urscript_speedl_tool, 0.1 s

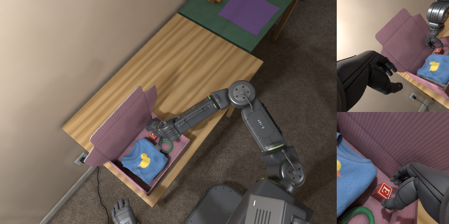R -109 1058 353, 0 100 0, -80 0 60, 45, tips 12 11 104, 17 68 106, 3 68 106, -11 68 102, -24 70 92. L -170 874 26, -19 91 38, 41 42 -81, 27, tips 13 -20 105, 18 -59 105, 3 -59 105, -11 -60 102, -23 -60 92. Base. Camera 1116, -4 92 40, 100 4 0

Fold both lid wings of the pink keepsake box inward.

speedl(in_tool([0.004, 0.000, -0.009, 0.00, 0.00, 0.00]), a=5) # right
rq_move(113) # right
set_thumb([0.000, 0.000, 0.000]) # right
set_index([0.000, 0.000, 0.000]) # right
set_middle([0.000, 0.000, 0.000]) # right
set_ring([0.000, 0.000, 0.000]) # right
set_little([0.000, 0.000, 0.000]) # right
speedl(in_tool([0.000, 0.000, 0.000, 0.00, 0.00, 0.00]), a=5) # left
rq_move(171) # left
set_thumb([0.000, 0.000, 0.000]) # left
set_index([0.000, 0.000, 0.000]) # left
set_middle([0.000, 0.000, 0.000]) # left
set_ring([0.000, 0.000, 0.000]) # left
set_little([0.000, 0.000, 0.000]) # left
set_base([0.000, 0.000, 0.00])
